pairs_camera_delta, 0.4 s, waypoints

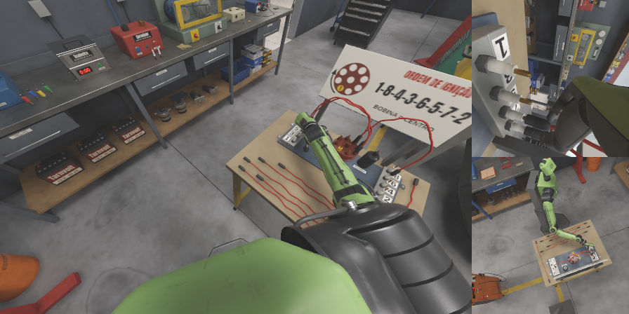R 378 -188 823, 67 -25 70, -66 -63 40, 9, tips 15 30 124, 15 65 125, 7 43 69, -10 40 64. Base. Head -18 56. Camera 698, 0 -56 -83

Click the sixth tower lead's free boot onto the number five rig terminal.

position x=+0 y=-1 z=+1 rotation rx=+0.1 ry=+0.0 rz=+0.0 grip=-8 thumb thumb_x=+0 thumb_y=+4 thumb_z=+0 index index_x=+1 index_y=-7 index_z=+0 middle middle_x=-1 middle_y=+0 middle_z=+5 ring ring_x=+0 ring_y=+0 ring_z=+1 | base forward=+0 left=+0 turn_left=+0.0
